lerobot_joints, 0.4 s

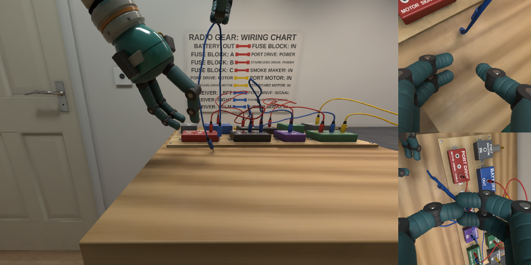R joints 136 57 -67 101 99 -92 82, 508 -39 283, 39 16 -91, 92 -11 37, 0, tips 0 -10 129, 12 0 130, -12 -2 129. L joints 119 70 -82 132 -102 53 -26, 448 29 96, 33 -47 -82, -58 -78 21, 26, tips 0 22 146, 12 -21 147, -12 -21 147. Torso joints 395. Base. Head 0 13. Camera 190 0 124, 98 0 -22, 0 -100 0
{"right_j1.pos": 135.6, "right_j2.pos": 57.0, "right_j3.pos": -67.0, "right_j4.pos": 100.9, "right_j5.pos": 98.9, "right_j6.pos": -91.8, "right_j7.pos": 81.8, "right_grip.pos": 0, "right_thumb_x.pos": 0.0, "right_thumb_y.pos": -9.9, "right_thumb_z.pos": 128.7, "right_index_x.pos": 11.5, "right_index_y.pos": -0.4, "right_index_z.pos": 129.9, "right_middle_x.pos": -11.5, "right_middle_y.pos": -1.8, "right_middle_z.pos": 129.2, "left_j1.pos": 118.9, "left_j2.pos": 70.3, "left_j3.pos": -82.1, "left_j4.pos": 132.4, "left_j5.pos": -102.1, "left_j6.pos": 52.7, "left_j7.pos": -26.3, "left_grip.pos": 21, "left_thumb_x.pos": 0.0, "left_thumb_y.pos": 22.1, "left_thumb_z.pos": 145.6, "left_index_x.pos": 11.5, "left_index_y.pos": -21.1, "left_index_z.pos": 146.6, "left_middle_x.pos": -11.5, "left_middle_y.pos": -20.7, "left_middle_z.pos": 146.8, "t1.pos": 395.2, "forward.pos": 0.0, "left.pos": 0.0, "turn_left.pos": 0.0, "pan.pos": 0.0, "tilt.pos": 12.5}

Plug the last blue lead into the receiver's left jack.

{"right_j1.pos": 135.6, "right_j2.pos": 57.0, "right_j3.pos": -67.0, "right_j4.pos": 100.9, "right_j5.pos": 98.9, "right_j6.pos": -91.8, "right_j7.pos": 81.8, "right_grip.pos": 0, "right_thumb_x.pos": 0.0, "right_thumb_y.pos": -7.7, "right_thumb_z.pos": 127.3, "right_index_x.pos": 11.5, "right_index_y.pos": -3.0, "right_index_z.pos": 128.6, "right_middle_x.pos": -11.5, "right_middle_y.pos": -3.1, "right_middle_z.pos": 128.6, "left_j1.pos": 118.9, "left_j2.pos": 70.3, "left_j3.pos": -82.1, "left_j4.pos": 132.4, "left_j5.pos": -102.1, "left_j6.pos": 52.7, "left_j7.pos": -26.3, "left_grip.pos": 21, "left_thumb_x.pos": 0.0, "left_thumb_y.pos": 22.2, "left_thumb_z.pos": 145.6, "left_index_x.pos": 11.5, "left_index_y.pos": -21.3, "left_index_z.pos": 146.5, "left_middle_x.pos": -11.5, "left_middle_y.pos": -20.5, "left_middle_z.pos": 146.7, "t1.pos": 395.2, "forward.pos": 0.1, "left.pos": 0.0, "turn_left.pos": 0.0, "pan.pos": 0.0, "tilt.pos": 12.5}
